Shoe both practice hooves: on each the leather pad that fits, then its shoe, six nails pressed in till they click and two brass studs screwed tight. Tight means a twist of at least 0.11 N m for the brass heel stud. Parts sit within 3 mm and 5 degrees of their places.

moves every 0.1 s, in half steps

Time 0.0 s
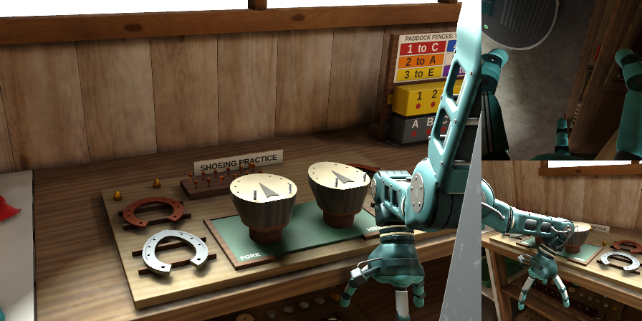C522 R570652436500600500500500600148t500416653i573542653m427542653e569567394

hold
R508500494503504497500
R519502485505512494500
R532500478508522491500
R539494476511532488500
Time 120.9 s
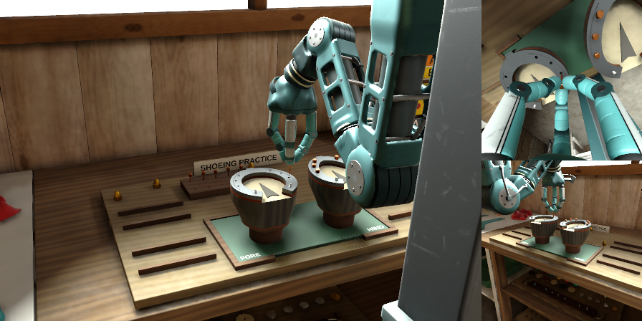C522 R525587475500600500578500437003t500490652i509505652m492505652e552570413

R499504501
R499508501
R500510503
R500512500
R500512500
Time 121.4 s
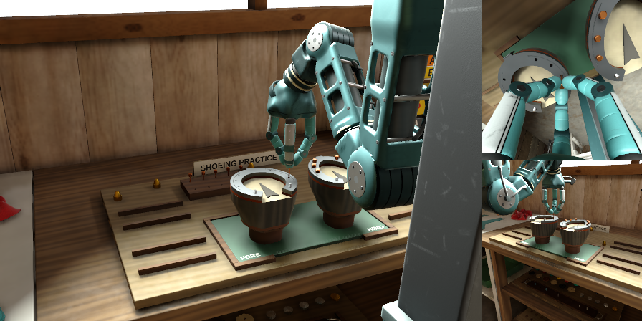C522 R525589475500600500578500437003t500490652i509505652m492505652e552570412

R499512499
R499512499
R500512500
R500514500
R501514499
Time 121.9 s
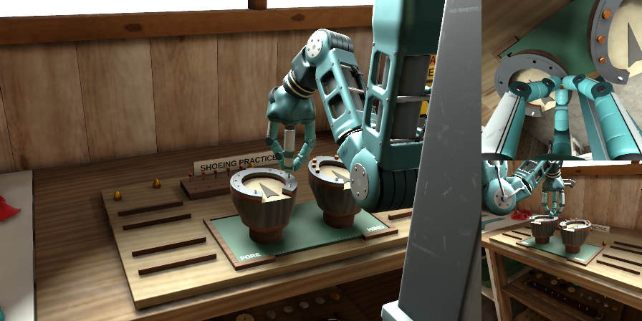C522 R525592475500600500578500437003t500490652i509505652m492505652e553570410

R499514499
R500508500
hold
R500500500
hold
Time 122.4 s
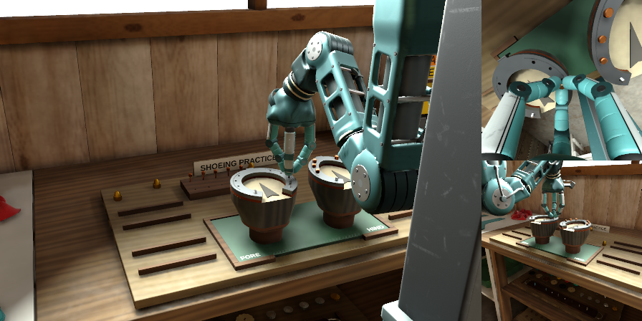C522 R525592475500600500578500437003t500490652i509505652m492505652e553570410

hold
hold
hold
hold
R500500500t500507496i491494494m509494494
Rt500501499i498499499m502499499
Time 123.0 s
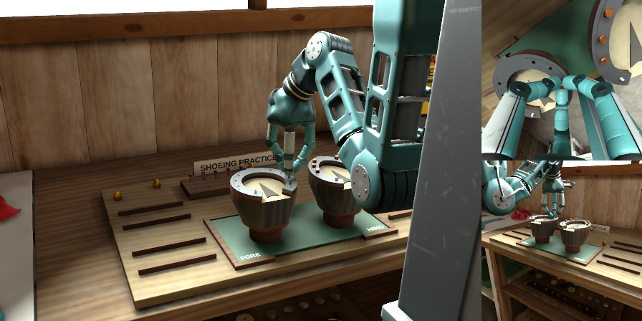C522 R525592475500600500578500437004t500490652i509505652m491505652e553570410

R500498500t500499500i501500500m499500500
R500496500t500499500i501501500m499501500
R500492500t500498500i502501500m499501500
R500488500t500502499i497499499m503498498
R499484501t500507497i491495495m510494495
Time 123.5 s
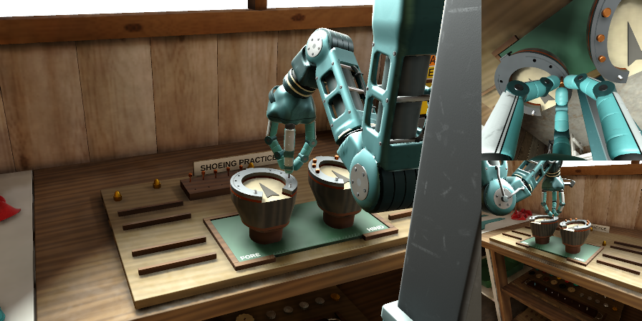C522 R525591475500600500578500437006t500489652i510506652m491505652e553570410

R499484501t500511495i486492492m515491492
Rt500505498i493496497m507496497
R500498500t500504498i494496497m507496496
R501504499t500499502i502501502m499500502
Rt500502502i499499502m502499502
